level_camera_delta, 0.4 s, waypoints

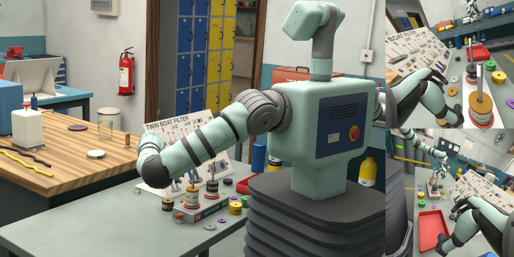R 371 492 1824, 6 91 -42, -99 0 -13, 36, tips 13 6 94, 13 73 95, 5 37 62. L -12 601 1546, 47 88 -7, -15 0 -99, 34, tips 13 -7 93, 13 -71 94, 5 -37 56. Base. Camera 722, 1 26 97, 100 -4 0

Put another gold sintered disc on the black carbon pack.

R500500501500500500501t500500500i500500499m500500499 L509537582500500505502t500501500i500499500m500501505 B500500500
